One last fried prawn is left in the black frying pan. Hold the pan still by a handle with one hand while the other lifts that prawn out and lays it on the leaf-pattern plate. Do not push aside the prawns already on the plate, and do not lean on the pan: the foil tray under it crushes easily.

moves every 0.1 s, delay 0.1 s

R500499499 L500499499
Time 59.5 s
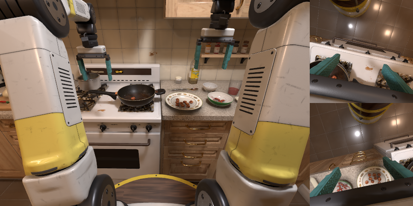C530 R559544400500600500400500501110e553491313 L429562411500600500400500501110e442495324

R496501501 L499500501500502500500
R490505505501499500494 L498502504500505500496
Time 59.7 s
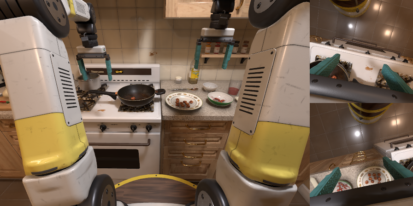C530 R559544400500600500400500502110e553491313 L429561412500600500400500502110e442495324

R481508510502497500500 L496505508501508501500
R473511515503496501491 L495507511501512502497
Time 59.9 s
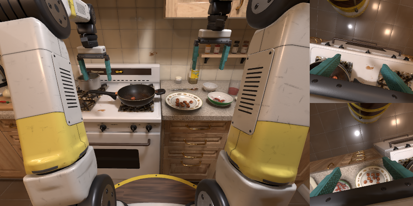C530 R554546403500600501400500499104e552491315 L428563414499600500400499509106e441497326

R467513519504496501500 L494508514501515502500
R463515521505496501495 L492509516501517501497
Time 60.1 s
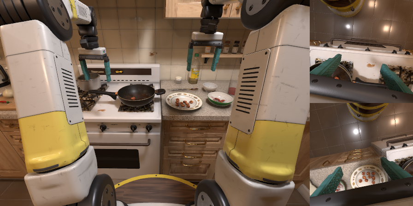C530 R547549408499600504400499496100e550492317 L427565417498600501402498520103e441498329

R461516522505495501500 L491509516501517501500
R461516522505495501495 L492509516502517502497
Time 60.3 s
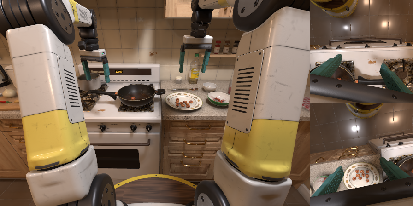C530 R538553413498600507400499493095e548493320 L425567421498600502406497533100e440500332

R461517522505495501500 L493509517502517502500
R461516522505495501495 L492509517502517502496
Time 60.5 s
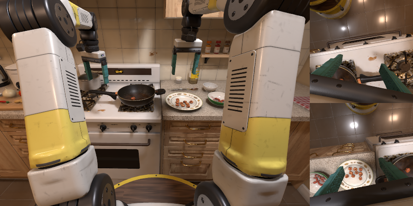C531 R530557414498599511401499488090e546494320 L424569421496600503411495545097e440502331

R461516523505495501500 L492509517501517502500
R461516523505495501496 L493509516501517502497
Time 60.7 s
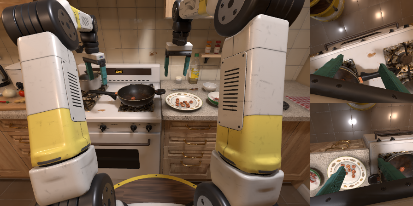C531 R524560418497599513401499485085e545494322 L423570424496600504416494554093e439503333

R460516522505495502500 L493509516502517502500
R461516522505495502495 L493509517502517502497
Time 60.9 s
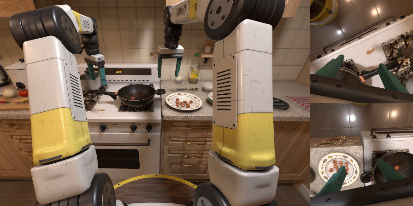C531 R512564425495598517402498481081e540498328 L420573429495600506426492567090e438507337

R462516522505495501500 L493509517501518502500
R462516523505495501496 L493509517501518502497
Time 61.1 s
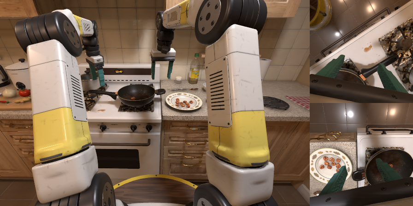C531 R503568430494598520403498477076e536501333 L419575434495600507437491577087e437510341

R461517522505495501500 L493509517502517502500
R461517522505495501495 L493510517502517502497
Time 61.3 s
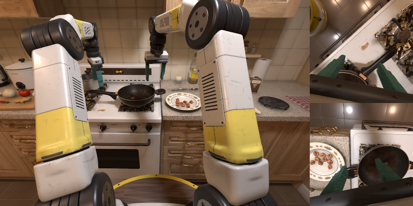C531 R495572436492597523404499473072e532504337 L417578438494599509448489585084e435514344

R462517522505496501500 L493511517502517502500
R463518522505496501496 L493511518501517502496
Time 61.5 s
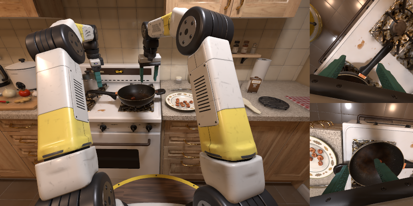C531 R486576441491596526405499470067e527509342 L415580442494599511460488591081e434517347

R464519523505495501500 L493512518501517502500
R464520523504495502497 L493514519502517502500
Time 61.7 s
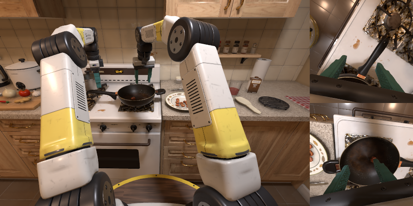C531 R479579445490595528406500467063e524511344 L414582445494599512470487594077e434520349

R468521520504496502500 L493516520502516501500
R474520517504497501500 L493519519501514501500
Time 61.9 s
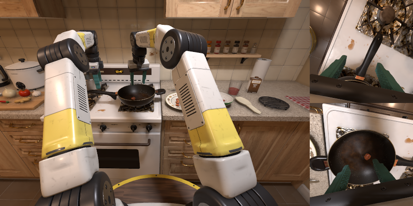C531 R470586451487594531407500463060e517520351 L412587451496599514485485598077e432528355

R483518512 L495519515501509501500
R492514507501499500500 L498516510501504501497
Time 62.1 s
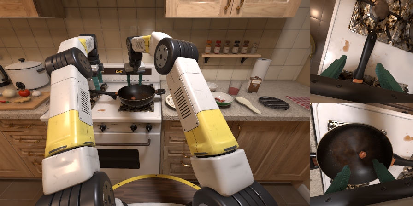C531 R466589454487594532408500462060e515523352 L410591454496599514492485599077e432531357

R498508503 L500509504501501501497
L501503500500500501497
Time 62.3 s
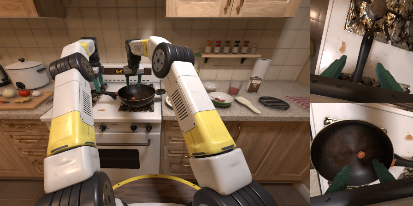C531 R464592455487594532408500461060e514526354 L410594456496599515494485599077e432536359

L501499498500500500500
hold
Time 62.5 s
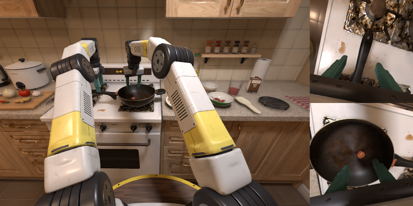C531 R464592456487594532408500461060e513527354 L410594457496599515495485599074e432537360

hold
hold
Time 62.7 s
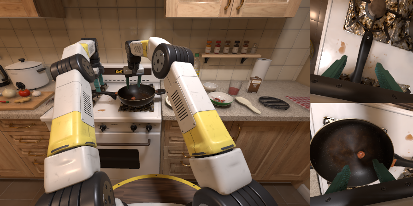C531 R464592456487594532408500461060e513527354 L410594457496599515494485599074e432537360

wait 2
R502499498 L502499497
R503499497 L503498496
hold
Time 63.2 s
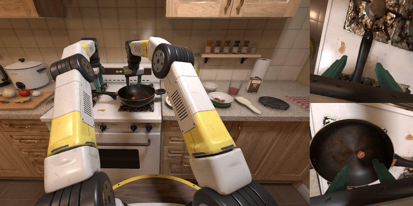C531 R465592455487594532408500461060e514526354 L410594456496599515494485599074e432536360

hold
hold
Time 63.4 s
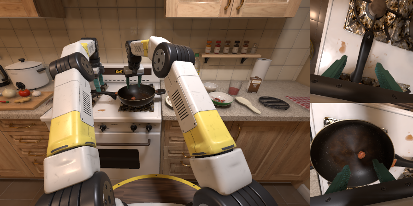C531 R465592455487594532408500461060e514526354 L410594456496599515494485599074e432535359

R500507501500500501497 L501508500500500500493
R498517504500500501494 L501518502500501501479
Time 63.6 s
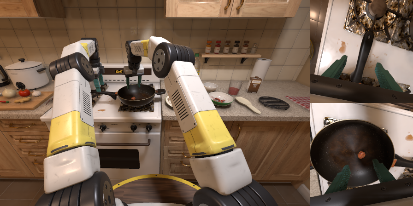C531 R465592455487594532408500461060e514526354 L410594456496599515494485599074e432535359

R497526508 L500528503
R497529509501500500492 L500531504501501500472
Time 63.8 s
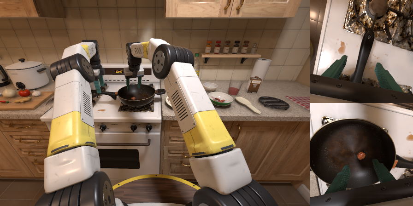C531 R464596457486594532408500461060e513528355 L410598457495599515495485599074e432537360

R497524507 L500526503
R498516504 L501517502
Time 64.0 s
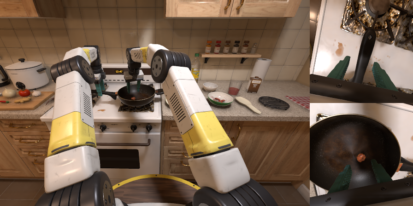C531 R463604459486594532408500461052e511534358 L410607458496599515496485599046e430539361

R500507502 L501507500
L501501498
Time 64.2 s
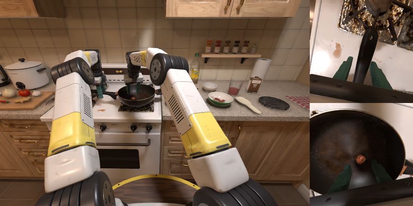C531 R462607460486594532408500461052e511535359 L410610459496599515496484599046e430540361

hold
L501499498500500501479
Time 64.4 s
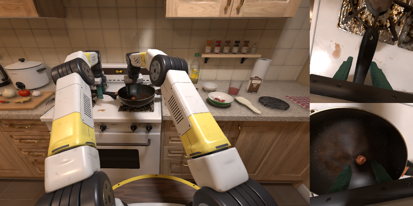C531 R462608460486594532408500461052e511535359 L410611459496599516496484599046e430540361

hold
hold
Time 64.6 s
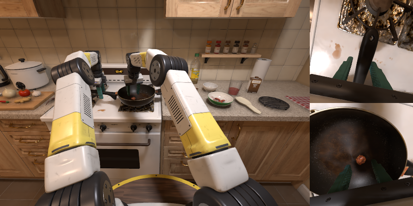C531 R462608461486594533408500461052e511535359 L409611459495599515496484599046e430540361

hold
hold
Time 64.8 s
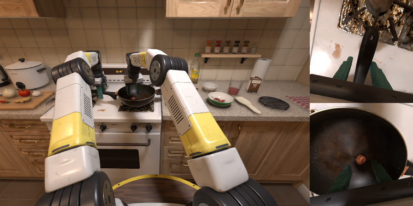C531 R462607461486594533408500461052e511535359 L409611459495599515496484599036e430540361

hold
hold
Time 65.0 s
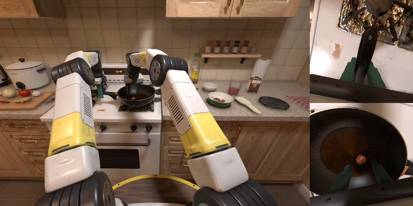C531 R462607461486594533408500461052e511535359 L409611459495599516496484599029e430540361

hold
R501505500500500500497
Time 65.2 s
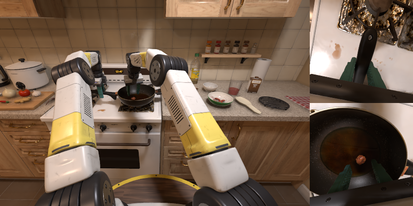C531 R462607461486594533408500461052e511535359 L409611459495599516496484599029e430540361

R500512502
R499518505
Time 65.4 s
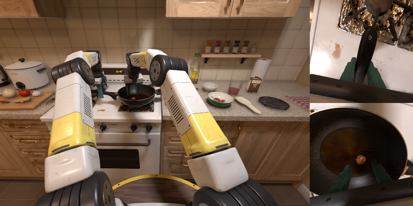C531 R462609461486594532408500461052e511537360 L409611459495599516496484599029e430540361

R499520506500499500500
R499516504500499500496
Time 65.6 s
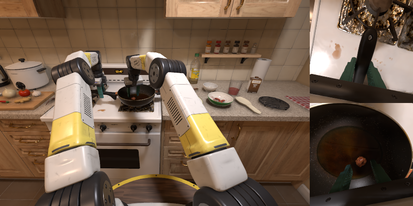C531 R462614463486594532408500461049e510541362 L409611459495599516496484599029e430540361

R499510502
R500505500
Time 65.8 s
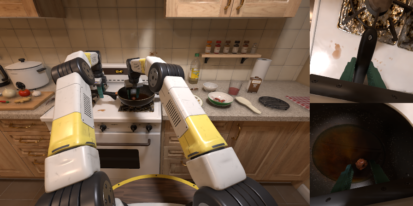C531 R461617464486594532408500460045e509544363 L409611459495599516496484599029e430540361

hold
hold
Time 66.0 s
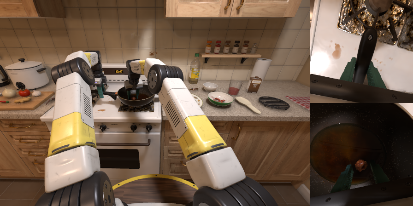C531 R461618464486594532408500460045e509544363 L409611459495599516496484599029e430540361

R501499498500500501496
hold
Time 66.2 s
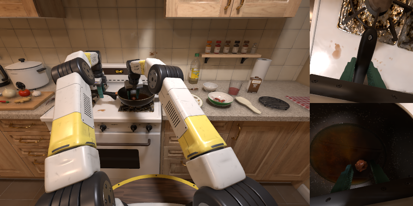C531 R461618464486594532408500460041e509544363 L409611459495599516496484599029e430540361

R501499498500500500496
hold
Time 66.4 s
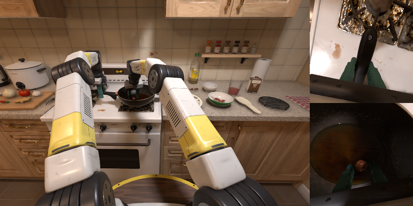C531 R461618464486594532408499460041e509544363 L409611459495599516496484599029e430540361

R501499498500500500496
hold
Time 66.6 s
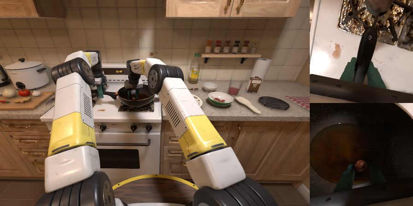C531 R461618464486594532408499460037e509544363 L409611459495599516496484599029e430540361

R501499499500500500496
hold
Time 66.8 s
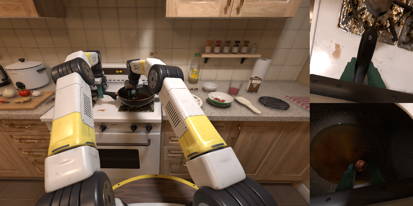C531 R461618464486594532408499460033e509544363 L409611459495599516496484599029e430540361

R501499498500500500496
hold
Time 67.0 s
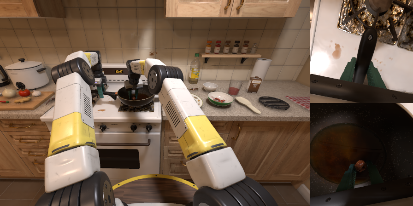C531 R461618464486594532408500460030e509545363 L409611459495599516496484599029e430540361

R501499498501500500496
hold
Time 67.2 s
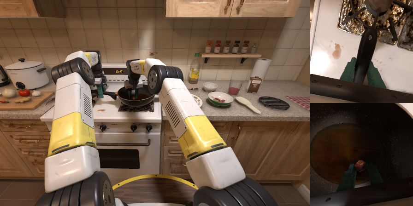C531 R461618464486594532408500460029e509544363 L409611459495599516496484599029e430540361

hold
hold
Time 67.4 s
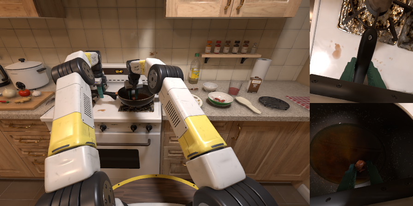C531 R461618464486594532408500460029e509544363 L409611459495599516496484599029e430540361

R504490496
R508480493500501500500
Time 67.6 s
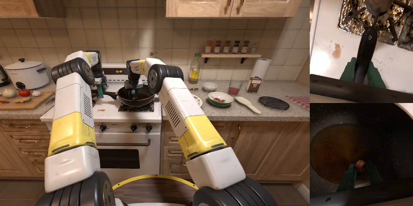C531 R461618464486594532408500460029e509544363 L409611459495599515496484599029e430540361

R513469490500502500500
R518463488499502500500
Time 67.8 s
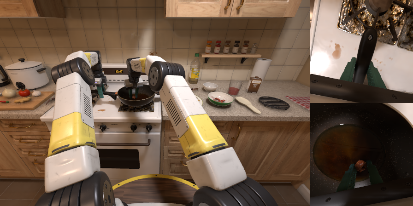C531 R462614463486594532408500461029e510540361 L410611459495599515496484599029e431540361

R528461489499504500500
R537464492500505500500
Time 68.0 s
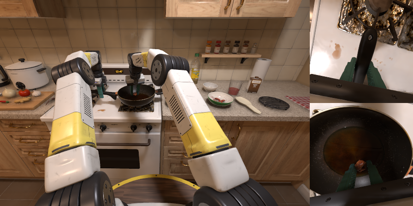C531 R466606461487594532407500463029e513533359 L409611459495599515496484599029e431540361

R545473498500506500500
R550483503499507500500
